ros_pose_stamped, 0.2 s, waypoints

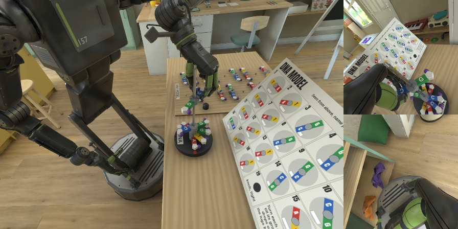R 121 -144 545, 10 87 -48, 43 -47 -77, 96, tips 15 -12 123, 21 106 124, 4 106 125, -13 107 122, -28 104 102. L 476 17 1013, 1 -9 -100, -100 7 -1, 11, tips 15 -34 124, 24 -60 125, 6 -60 125, -10 -43 56, -22 -42 51. Base. Camera 620 -331 1307, -41 57 -71, 85 52 -8
right_pose: {position: {x: 0.1210, y: -0.1441, z: 0.5451}, orientation: {x: -0.844, y: -0.165, z: -0.155, w: 0.486}}
right_gripper: {position: 0.0960}
right_thumb: {thumb_x: 0.0150, thumb_y: -0.0121, thumb_z: 0.1231}
right_index: {index_x: 0.0211, index_y: 0.1057, index_z: 0.1242}
right_middle: {middle_x: 0.0040, middle_y: 0.1063, middle_z: 0.1253}
right_ring: {ring_x: -0.0125, ring_y: 0.1067, ring_z: 0.1216}
right_little: {little_x: -0.0281, little_y: 0.1044, little_z: 0.1022}
left_pose: {position: {x: 0.4758, y: 0.0167, z: 1.0130}, orientation: {x: 0.681, y: -0.731, z: 0.036, w: 0.028}}
left_gripper: {position: 0.0107}
left_thumb: {thumb_x: 0.0149, thumb_y: -0.0344, thumb_z: 0.1237}
left_index: {index_x: 0.0238, index_y: -0.0600, index_z: 0.1249}
left_middle: {middle_x: 0.0060, middle_y: -0.0603, middle_z: 0.1247}
left_ring: {ring_x: -0.0105, ring_y: -0.0426, ring_z: 0.0557}
left_little: {little_x: -0.0221, little_y: -0.0416, little_z: 0.0509}
base: {forward: 0.0000, left: 0.0000, turn_left: 0.000}

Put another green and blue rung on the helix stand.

right_pose: {position: {x: 0.1208, y: -0.1442, z: 0.5451}, orientation: {x: -0.844, y: -0.165, z: -0.155, w: 0.486}}
left_pose: {position: {x: 0.4767, y: 0.0172, z: 0.9692}, orientation: {x: 0.676, y: -0.735, z: 0.039, w: 0.026}}
left_gripper: {position: 0.0000}
left_thumb: {thumb_x: 0.0173, thumb_y: -0.0524, thumb_z: 0.1169}
left_index: {index_x: 0.0217, index_y: -0.0497, index_z: 0.1211}
left_middle: {middle_x: 0.0059, middle_y: -0.0515, middle_z: 0.1212}
left_ring: {ring_x: -0.0107, ring_y: -0.0428, ring_z: 0.0554}
left_little: {little_x: -0.0214, little_y: -0.0407, little_z: 0.0517}
base: {forward: 0.0000, left: -0.0001, turn_left: 0.000}
